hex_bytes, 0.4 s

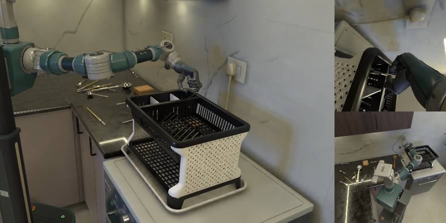R 119 479 1275, 6 74 -67, 100 -1 8, 9, tips 18 30 106, 18 64 108, 6 43 74, -10 41 64, -22 39 58. Base. Camera 761, 2 41 91, 100 -4 0

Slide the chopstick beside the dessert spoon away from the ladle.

8BD6654BC63B9055F5EDA8008017FE8008097F3800800800800800800800800800800800800
